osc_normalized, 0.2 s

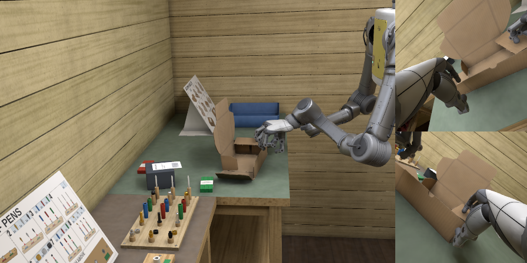R 571 -164 61, 50 10 -86, 85 16 50, 28, tips 15 20 122, 17 81 123, 7 47 80, -11 43 71. L 535 45 97, 21 1 -98, -98 -2 -21, 21, tips 15 -25 122, 17 -77 124, 7 -47 80, -11 -43 71. Base. Camera 500 1900 720, 17 -95 -27, -99 -16 -5

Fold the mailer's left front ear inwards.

[0.000, 0.001, -0.007, 0.000, 0.000, 0.000, 0.51, 0.000, 0.000, 0.000, 0.000, -0.006, 0.004, 0.000, 0.000, 0.000, 0.000, 0.000, 0.000, -0.004, 0.217, -0.015, 0.006, 0.000, -0.168, 0.31, -0.012, 0.043, 0.031, -0.005, -0.039, 0.031, 0.000, 0.000, 0.000, 0.000, 0.000, 0.000, 0.000, 0.000, 0.000]
